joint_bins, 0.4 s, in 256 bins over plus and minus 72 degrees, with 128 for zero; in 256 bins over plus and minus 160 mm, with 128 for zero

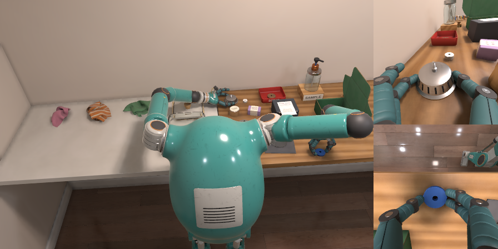R joints 93 144 -108 131 95 -60 -91, 181 -518 17, -1 1 -100, -6 100 1, 41, tips 0 -31 145, 12 26 147, -12 27 146. L joints 104 26 -114 55 -134 -32 -45, 645 -130 19, 24 -92 -31, -97 -21 -14, 78, tips 0 41 146, 12 -69 147, -12 -40 147. Torso joints 432. Base. Camera -953 37 1216, 76 5 -65, 0 -100 -8

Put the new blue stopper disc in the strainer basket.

129 127 147 127 139 113 126 52 128 129 127 128 127 127 128 127 128 128 128 128 128 128 128 128 128 128 128 128 128 128 128 128 128 128 128 128 128 128
